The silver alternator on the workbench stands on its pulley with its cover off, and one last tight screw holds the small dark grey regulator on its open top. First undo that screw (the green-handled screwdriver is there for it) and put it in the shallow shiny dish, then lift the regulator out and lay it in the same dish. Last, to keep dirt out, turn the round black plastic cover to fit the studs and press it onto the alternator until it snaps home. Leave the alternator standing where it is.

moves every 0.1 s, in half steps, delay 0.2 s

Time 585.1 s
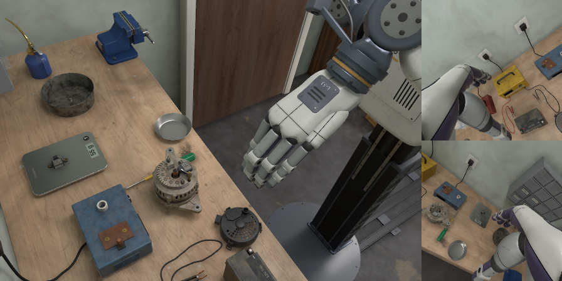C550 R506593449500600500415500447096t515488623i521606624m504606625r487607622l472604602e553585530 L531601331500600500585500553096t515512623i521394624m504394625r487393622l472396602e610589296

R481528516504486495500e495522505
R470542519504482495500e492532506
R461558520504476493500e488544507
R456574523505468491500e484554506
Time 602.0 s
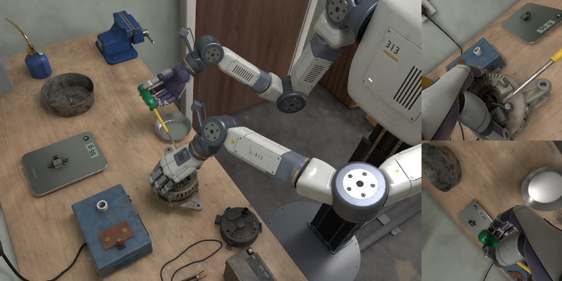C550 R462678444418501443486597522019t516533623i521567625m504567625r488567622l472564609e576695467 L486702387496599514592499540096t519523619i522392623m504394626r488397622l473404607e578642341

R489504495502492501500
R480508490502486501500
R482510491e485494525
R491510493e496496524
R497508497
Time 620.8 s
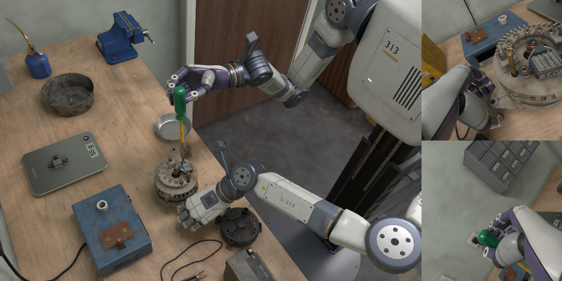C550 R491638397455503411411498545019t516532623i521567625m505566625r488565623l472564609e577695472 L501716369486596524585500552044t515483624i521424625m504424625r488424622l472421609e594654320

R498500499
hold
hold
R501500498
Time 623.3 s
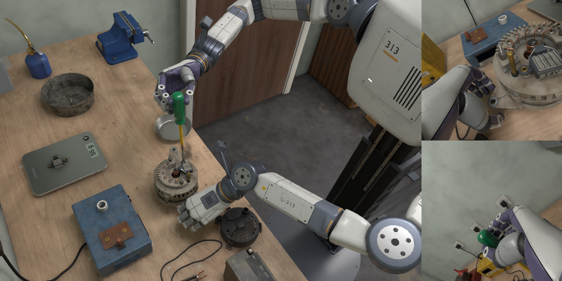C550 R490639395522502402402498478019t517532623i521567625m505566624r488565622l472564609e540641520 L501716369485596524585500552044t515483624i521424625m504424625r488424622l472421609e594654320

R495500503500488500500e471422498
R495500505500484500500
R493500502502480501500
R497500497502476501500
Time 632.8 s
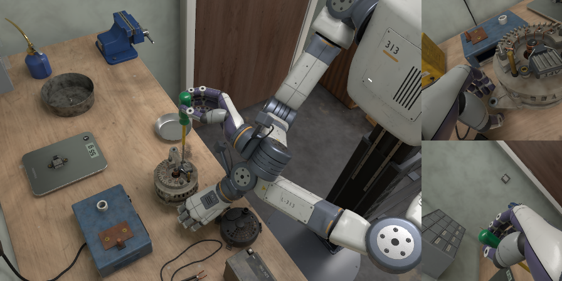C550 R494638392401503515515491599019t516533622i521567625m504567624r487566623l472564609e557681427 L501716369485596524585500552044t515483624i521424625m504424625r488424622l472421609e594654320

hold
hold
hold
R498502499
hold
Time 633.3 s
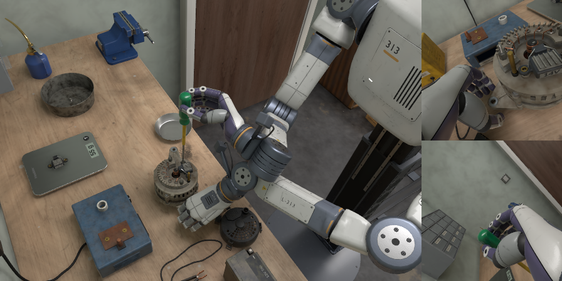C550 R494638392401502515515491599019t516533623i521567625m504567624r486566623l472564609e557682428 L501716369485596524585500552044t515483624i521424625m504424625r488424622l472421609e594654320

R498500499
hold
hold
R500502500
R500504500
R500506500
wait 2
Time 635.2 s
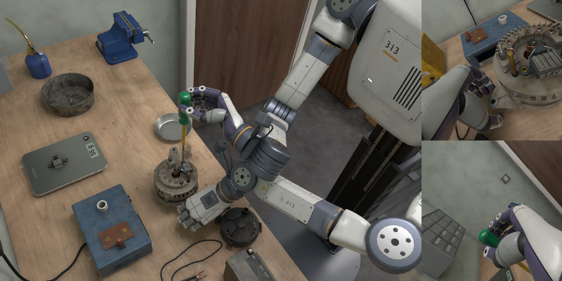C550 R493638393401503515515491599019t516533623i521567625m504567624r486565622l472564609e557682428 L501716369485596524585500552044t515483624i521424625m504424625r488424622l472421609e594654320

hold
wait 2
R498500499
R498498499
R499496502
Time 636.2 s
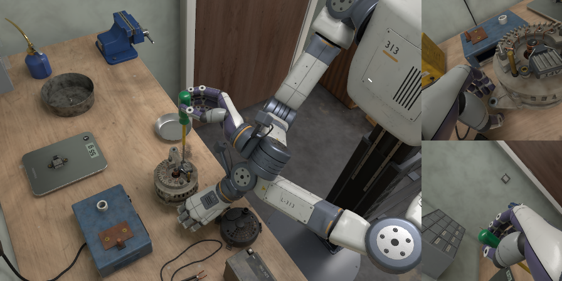C550 R493638393401503515515491599019t516533623i521567625m504567624r487566623l472564609e557682428 L501716369486596524585500552044t515483624i521424625m504424625r488424622l472421609e594654320

hold
R498500499
R496500501
hold
R498502501
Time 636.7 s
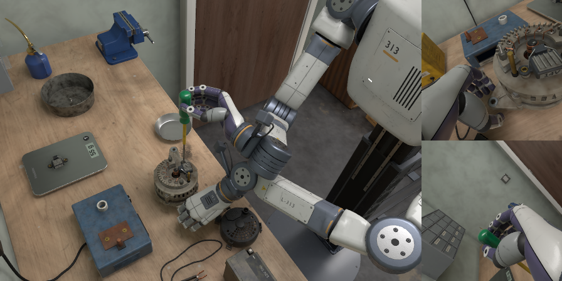C550 R494638393401503515515491599019t516533623i521567625m504567624r487566623l472564609e557682428 L501716369486596524585500552044t515483624i521424625m504424625r488424622l472421609e594654320

hold
R498502501
R500502500
R500502500
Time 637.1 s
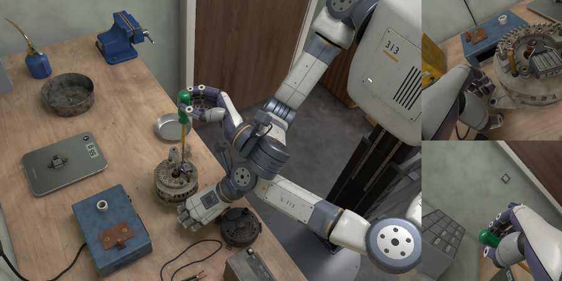C550 R493638394401503515515491599019t516533623i521567625m504567624r487566623l472564609e557682428 L501716369486596524585500552044t515483624i521424625m504424625r488424622l472421609e594654320

R500502500
hold
hold
hold
R502500501500490500500
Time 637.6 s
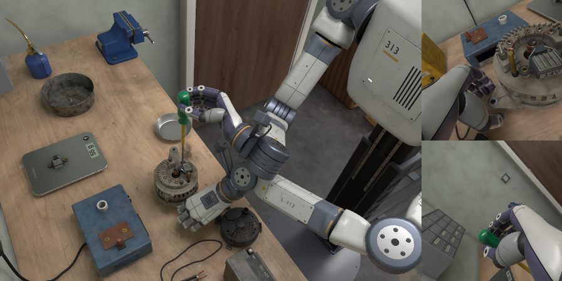C550 R493639394401503515515491599019t516533623i521567625m504567624r487566623l472564609e557682428 L501716369486596524585500552044t515483624i521424625m504424625r488424622l472421609e594654320

R503502503500478500500
R502502507500466500500
R501502511500456500500
R501502511500452500500
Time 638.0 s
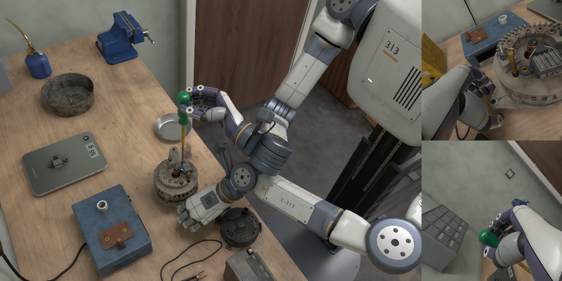C550 R493639393400503505505491599019t516533623i521567625m504567624r487566623l472564609e558683431 L501716369486596524585500552044t515483624i521424625m504424625r488424622l472421609e594654320

R501502511500450500500
R499502510500450500500
R497502510500450500500
R495502509500450500500e509510594
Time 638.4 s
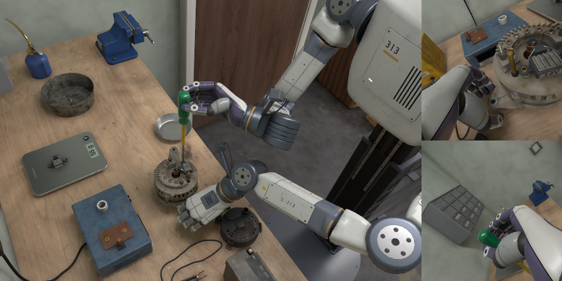C550 R493639394405503468468491594019t516533623i521567625m504567624r487565623l472564609e560690450 L501716369485596524585500552044t515483624i521424625m504424625r488424622l472421609e595654320

R495502509500448500500
R495502509500450500500
R495502509500450500500
R493502509500450500500e477464620
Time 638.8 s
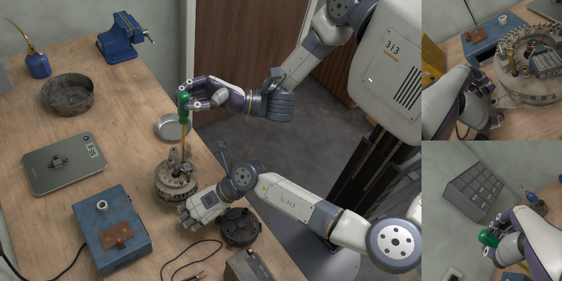C550 R493639395419503441441491580019t516533623i521567625m504567624r487565623l472564609e561690464 L501716369485596524585500552044t515483624i521424625m504424625r488424622l472421609e595653320

R493502509500450500500e472450625
R492502508500450500500
R492500508500450500500
R492500508500450500500
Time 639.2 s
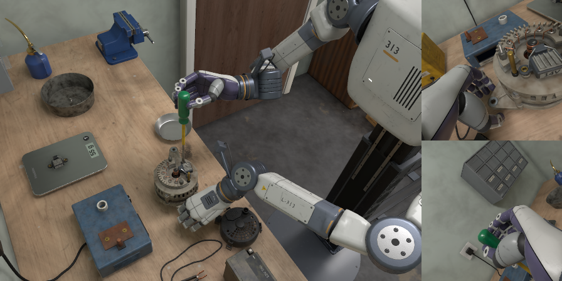C550 R493639395447502415415491552019t516533623i521568625m504567624r487565623l472564609e556681492 L501716369485596524585500552044t515483624i521424625m504424625r488424622l472421609e595654320

R490502506500448500500
R488502505502448501500e481418582
R488502505502450501500
R486502504500452500500
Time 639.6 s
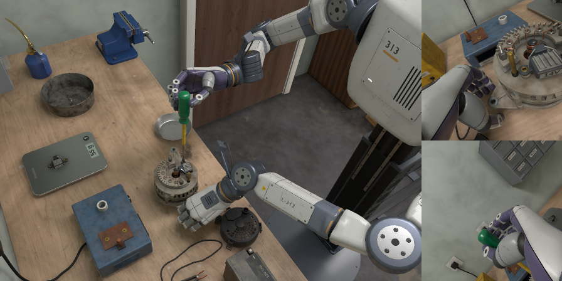C550 R493639395481503402402491519019t516533623i521567625m504567624r487565623l472564609e552666511 L501716369485596524585500552044t515483624i521424625m504424625r488424622l472421609e594654320

R487500503500450500500
R487500503500450500500
R487500503500450500500
R485500502500450500500
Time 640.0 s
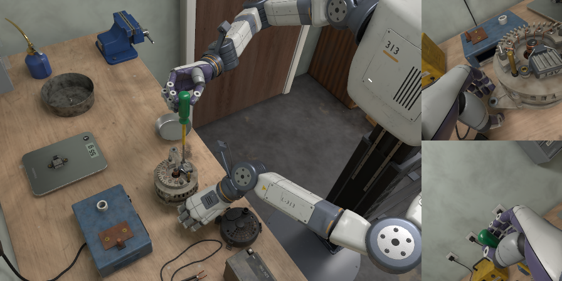C550 R493639396515502401402491485019t516533623i521568625m504567624r487565623l472564609e546649520 L501716369485596524585500552044t515483624i521424625m504424625r488424622l472421609e594654320

R485500500500450500500
R487500501502450501500
R490500499502450501500e457490459
R491500495502450501500
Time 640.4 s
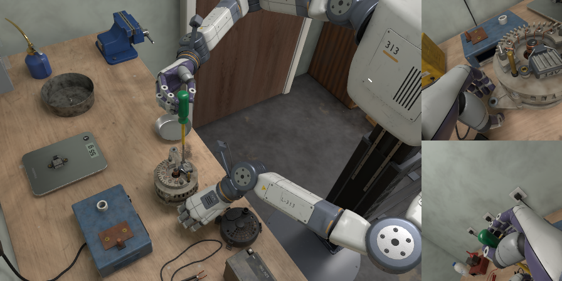C550 R492639396547502412412491453019t516533623i521568625m504567624r487565623l472564609e536636518 L501716369485596524585500552044t515483624i521424625m504424625r488424622l472421609e594654320

R493502494500448500500
R493500494500450500500
R493500494500448500500
R494500492500448500500
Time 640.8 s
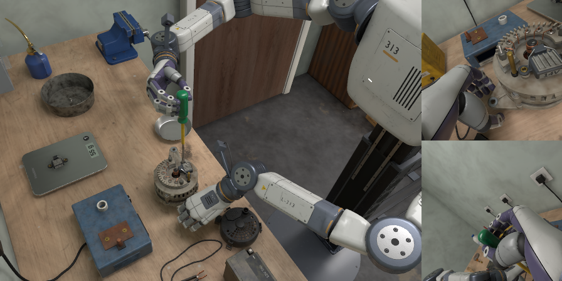C550 R491639396571502430431491429019t516533623i521568625m504567624r487565623l472564609e530637510 L501716369485596524585500552044t515483624i521424625m504424625r488424622l472421609e594654320

R494500492499448502500
R494500490499450502500e456494396
R496500491500450500500
R496500491500448500500
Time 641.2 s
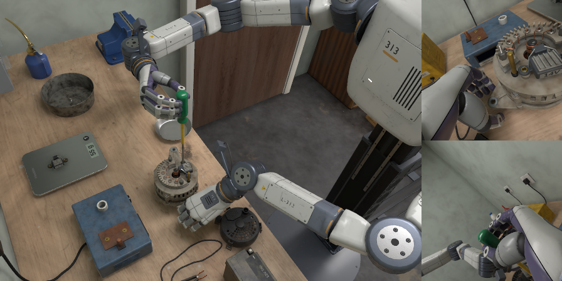C550 R491639396593503462463491408019t516533623i521568625m504567624r487565623l472564609e518640487 L501716369486596524585500552044t515483624i521424625m504424625r488424622l472421609e594654320

R496502491500450500500
R498500491499458502500
R502500492499468502500
R503492497498482499500
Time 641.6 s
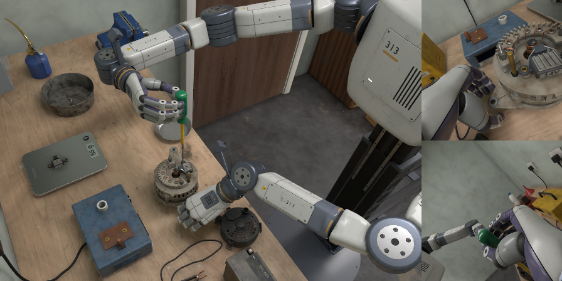C550 R490639396600502494494492401019t516533623i521568625m504567624r487565623l472564609e513636464 L501716369486596524585500552044t515483624i521424625m504424625r488424622l472421609e594654320

R502484501498494499500
R498480506498508499500
R497482510499520502500
R499490512500534500500e507506604
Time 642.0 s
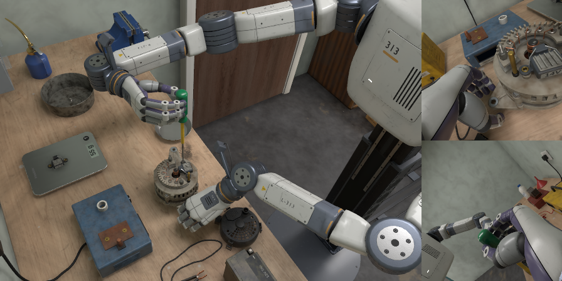C550 R490637395600502501501491400019t516533623i521568625m504567624r487565623l472564609e512634457 L501716369486596524585500552044t515483624i521424625m504424625r488424622l472421609e594654320

R503496513500544500500e518504630
R504500514498558499500
R506500514498568499500
R508498515501574498500
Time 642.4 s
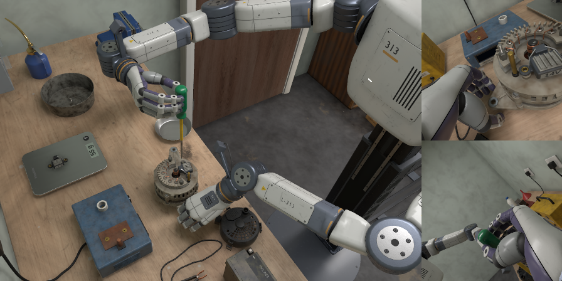C550 R490636397596503472473491404019t516533623i521568625m504567624r487565623l472564609e515635482 L501716369486596524585500552044t515483624i521424625m504424625r488424622l472421609e595654320

R511498513501576498500
R512498510498576499500
R512500508498574499500
R511502505501564498500
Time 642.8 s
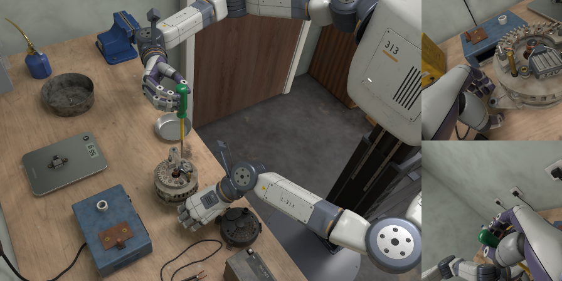C550 R491635397571502429430490429019t516533623i521568625m504567624r487565623l472564609e528633509 L501716369485596524585500552044t515483624i521424625m504424625r488424622l472421609e594654320

R509502505501552498500
R508500502501544498500
R508502500501540498500
R509502498501538498500
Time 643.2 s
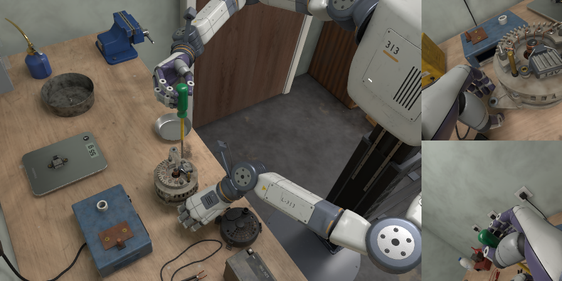C550 R492635397542501409410490458019t516533623i521568625m504567624r487565623l472564609e536631519 L501716369485596524585500552044t515483624i521424625m504424625r488424622l472421609e594654320

R508502500500538500500
R508500502500540500500
R508500502500548500500
R511500499500560500500
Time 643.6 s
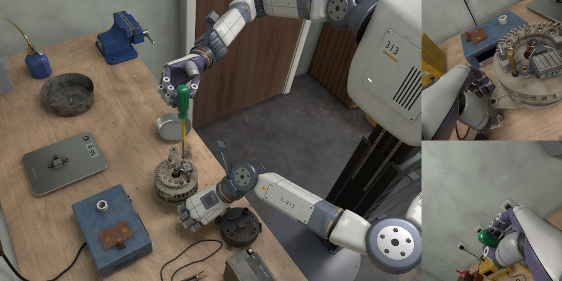C550 R492636397514502401401491486019t516533623i521568625m504567624r487565623l472564609e547650520 L501716369486596524585500552044t515483624i521424625m504424625r488424622l472421609e594654320

R511500497498570499500e585676366
R512496495498574499500e583656334
R510494493498576499500e579626312
R510496488498576499500e576594301
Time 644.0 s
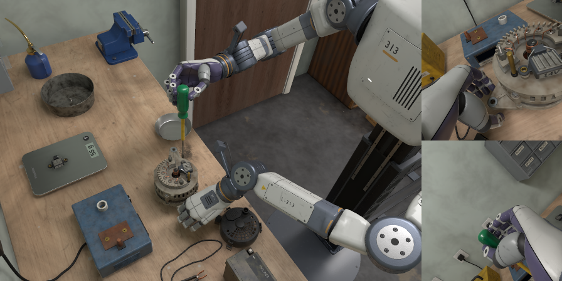C550 R493636398470502405405492530019t516533623i521568625m504567624r487565623l472564609e563682498 L501716369486596524585500552044t515483624i521424625m504424625r488424622l472421609e594654320

R508496486498576499500e553556317
R509496484498574499500e512520352
R509494482500574500500e469494379
R507494483500574500500e442478397
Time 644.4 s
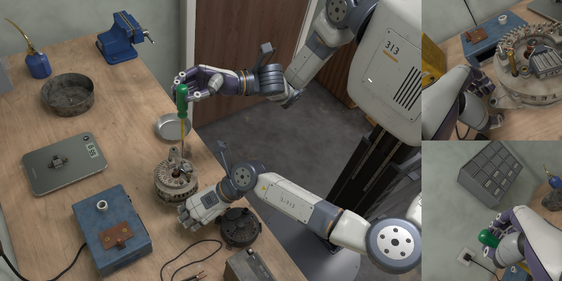C550 R492636397427503432432493573019t516533623i521568625m504567624r487565623l472564609e573695464 L501716369486596524585500552044t515483624i521424625m504424625r488424622l472421609e594654320

R505492483499574502500t499525489r501495499e431466396
R503492482499574502500e448462390
R501494480499568502500e470462390
R503496480499558502500e478462407
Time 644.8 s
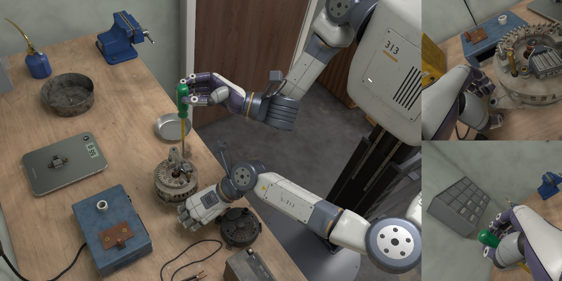C550 R492637397403504476476494597019t516533623i521567625m504567624r487565623l472564609e563690444 L501716369486596524585500552044t515483624i521424625m504424625r488424622l472421609e594654320

R504498485501544502500e467464441
R503502490500534500500e462468465
R499504496500522500500e474478480
R499506496
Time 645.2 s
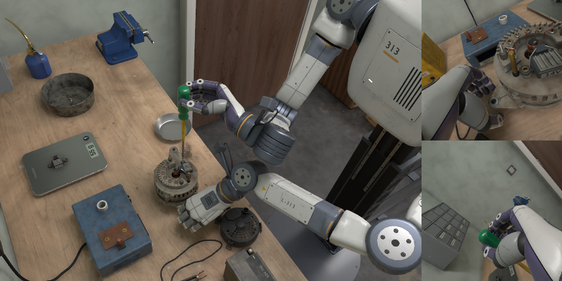C550 R493637395400504507507494600019t516533623i521567625m504567624r487565623l472564609e559685432 L501716369485596524585500552044t515483624i521424625m504424625r488424622l472421609e594654320

hold
R502502499
hold
hold
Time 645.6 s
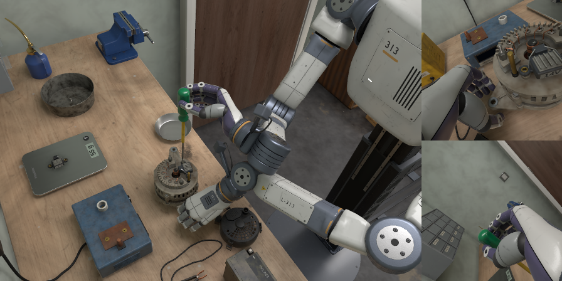C550 R493638395401504514514494599019t516533623i521567625m504567624r487565623l472564609e556682429 L501716369485596524585500552044t515483624i521424625m504424625r488424622l472421609e594654320

hold
R501500498
hold
hold
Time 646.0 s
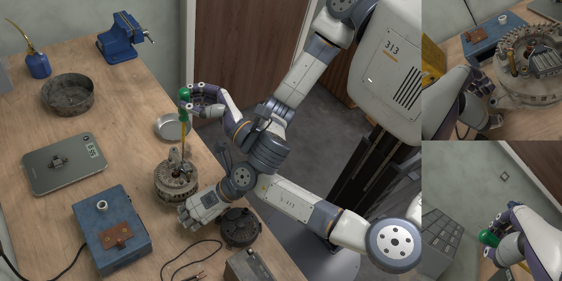C550 R493638395401504514514494599019t516533623i521567625m504567624r487565623l472564609e556682429 L501716369486596524585500552044t515483624i521424625m504424625r488424622l472421609e594654320

R500502500
hold
R498502501
R498502499
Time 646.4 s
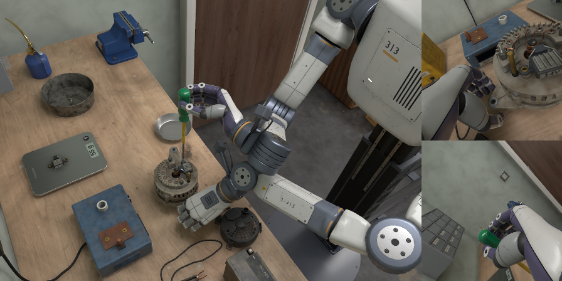C550 R493638395401504514514494599019t516533623i521567625m504567624r487565623l472564609e556682429 L501716369486596524585500552044t515483624i521424625m504424625r488424622l472421609e594654320

R500504500
hold
hold
hold
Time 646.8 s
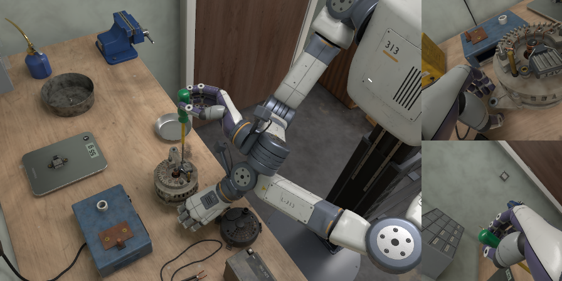C550 R493639395401504514514494599019t516533623i521567625m504567624r487565623l472564609e556682429 L501716369486596524585500552044t515483624i521424625m504424625r488424622l472421609e594654320

R499500502500490500500
R499502502500480500500e516518523
R500502506500466500500
R499502510500456500500
R499502510500450500500
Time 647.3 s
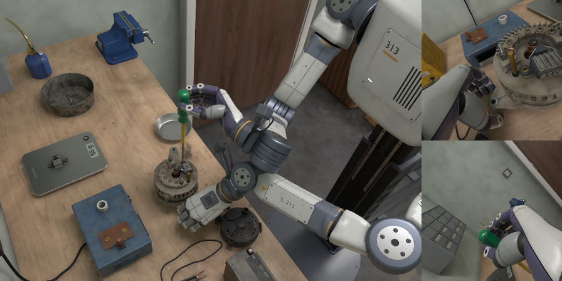C550 R493639395400504505505494600019t516533623i521567625m504567624r487566623l472564609e559685434 L501716369486596524585500552044t515483624i521424625m504424625r488424622l472421609e594654320

R497502510500450500500
R495502509500450500500
R496502507500450500500
R496502507500450500500
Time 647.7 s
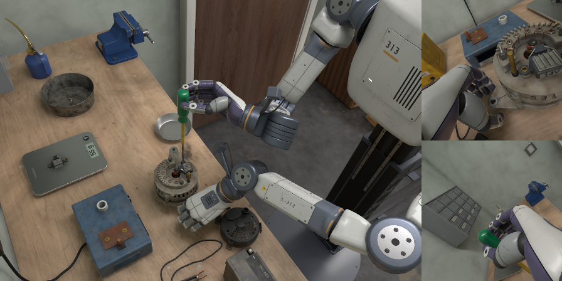C550 R493639395403504476476494597019t516533623i521567625m504567624r487565623l472564609e560689446 L501716369485596524585500552044t515483624i521424625m504424625r488424622l472421609e594654320

R495502509500448500500
R493502509500448500500
R493502509500450500500
R492502506500450500500
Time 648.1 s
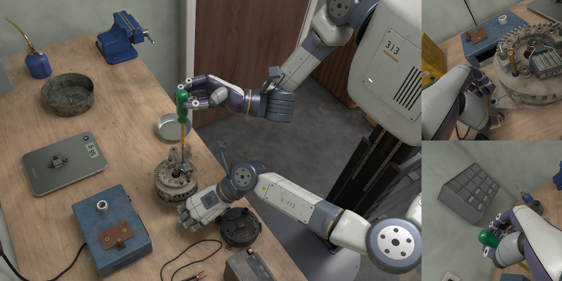C550 R492639396419504441441494580019t516533623i521567625m504567624r487565623l472564609e560690469 L501716369485596524585500552044t515483624i521424625m504424625r488424622l472421609e594654320

R492502506500450500500
R491502504500450500500
R490502506500450500500e472426617
R491502504502448501500
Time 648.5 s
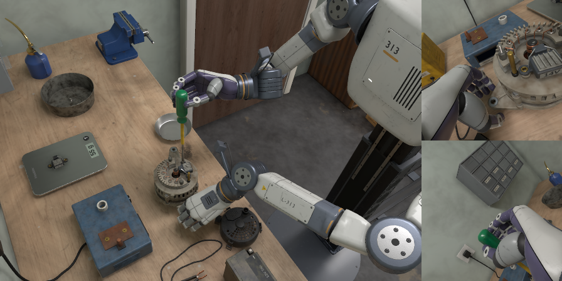C550 R492639396444503417417494556019t516533623i521567625m504567624r487565623l472564609e557682491 L501716369485596524585500552044t515483624i521424625m504424625r488424622l472421609e594654320

R491502504502448501500t501525490i499487497
R489502503500450500500
R487502503501450498500
R487502501501450498500
